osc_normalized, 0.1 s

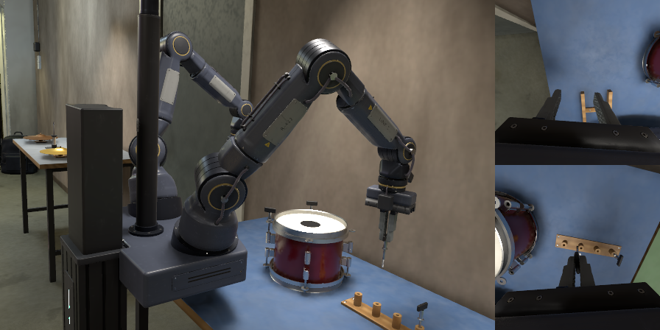R 452 -382 209, 0 -1 -100, 27 -96 1, 7. L 421 241 252, -1 0 -100, -18 -98 0, 55. Base. Camera -455 -999 575, 58 79 -19, 81 -59 6

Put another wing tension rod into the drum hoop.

[0.051, 0.125, 0.064, -0.002, 0.001, 0.109, 1.00, 0.000, 0.000, 0.000, 0.000, 0.000, 0.000, -0.01, 0.000, 0.000, 0.000]
